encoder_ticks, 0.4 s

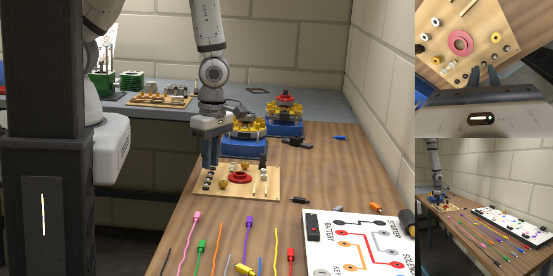R joints 92 29 140 1 11 37, 51 -332 44, 0 0 -100, -78 63 0, 20. Torso joints 548. Base. Camera -1195 -299 473, 96 -2 -28, -1 -100 4
3090,2380,3643,2057,2171,2465,20,548,0,0,2048

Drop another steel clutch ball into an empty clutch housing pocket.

3090,2429,3640,2069,2122,2452,20,548,0,0,2048
